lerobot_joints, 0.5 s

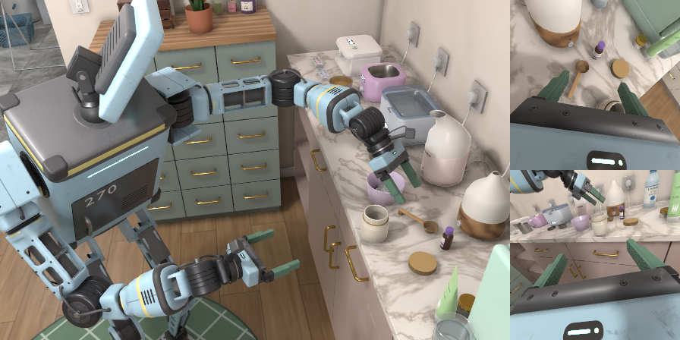R joints 61 -3 -40 86 -110 41 -45, 539 184 941, 26 96 -10, 96 -27 0, 110. L joints 114 68 -86 77 -100 47 22, 668 534 980, 70 0 -72, 12 -99 12, 90. Torso joints 402. Camera 1103 -377 1792, -60 53 -60, 69 72 -6
{"right_j1.pos": 60.5, "right_j2.pos": -3.3, "right_j3.pos": -40.0, "right_j4.pos": 85.5, "right_j5.pos": -110.2, "right_j6.pos": 41.2, "right_j7.pos": -45.1, "right_grip.pos": 100, "left_j1.pos": 113.5, "left_j2.pos": 68.5, "left_j3.pos": -85.7, "left_j4.pos": 77.1, "left_j5.pos": -99.5, "left_j6.pos": 47.0, "left_j7.pos": 21.5, "left_grip.pos": 82, "t1.pos": 401.9}

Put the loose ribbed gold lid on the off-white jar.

{"right_j1.pos": 61.2, "right_j2.pos": -2.8, "right_j3.pos": -39.8, "right_j4.pos": 86.4, "right_j5.pos": -109.4, "right_j6.pos": 42.3, "right_j7.pos": -44.7, "right_grip.pos": 100, "left_j1.pos": 115.2, "left_j2.pos": 45.6, "left_j3.pos": -91.9, "left_j4.pos": 62.5, "left_j5.pos": -116.7, "left_j6.pos": 54.9, "left_j7.pos": 47.1, "left_grip.pos": 82, "t1.pos": 400.9}
